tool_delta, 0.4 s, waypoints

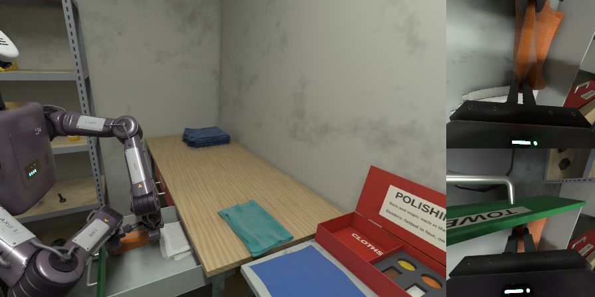R -406 696 746, -10 86 49, -43 -48 76, 12. L -283 695 804, -18 87 46, -39 -49 78, 8. Base. Camera 1441, 1 34 94, 100 -3 0

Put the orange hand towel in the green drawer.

R503474506501500500495 L500474506501499500497 B500500500
